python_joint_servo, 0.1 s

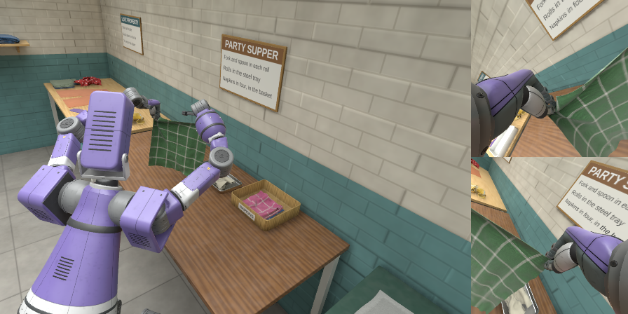R joints 141 31 -77 72 64 -70 36, 712 -142 381, 34 0 -94, 93 10 34, 0, tips 13 41 124, 22 51 126, 4 49 125, -13 47 121. L joints 145 31 -84 72 68 -67 37, 713 141 382, 34 0 -94, -93 11 -34, 0, tips 14 -39 124, 22 -48 125, 3 -48 126, -12 -47 121. Torso joints 342. Base. Camera -585 -604 937, 86 20 -46, 26 -96 7
right.servo_j([2.454, 0.543, -1.344, 1.258, 1.113, -1.228, 0.631])
right.gripper.move(0.000)
right.move_thumb(0.013, 0.041, 0.124)
right.move_index(0.022, 0.051, 0.126)
right.move_middle(0.004, 0.049, 0.125)
right.move_ring(-0.013, 0.047, 0.121)
left.servo_j([2.528, 0.547, -1.474, 1.249, 1.192, -1.164, 0.651])
left.gripper.move(0.000)
left.move_thumb(0.014, -0.039, 0.124)
left.move_index(0.022, -0.048, 0.125)
left.move_middle(0.003, -0.048, 0.126)
left.move_ring(-0.012, -0.047, 0.121)
torso.move(0.342)
base.move(0.000, 0.000, 0.000)

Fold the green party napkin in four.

right.move_thumb(0.018, 0.063, 0.115)
right.move_index(0.019, 0.035, 0.119)
right.move_middle(0.005, 0.043, 0.122)
left.move_thumb(0.016, -0.048, 0.121)
left.move_index(0.020, -0.041, 0.122)
left.move_middle(0.004, -0.044, 0.123)
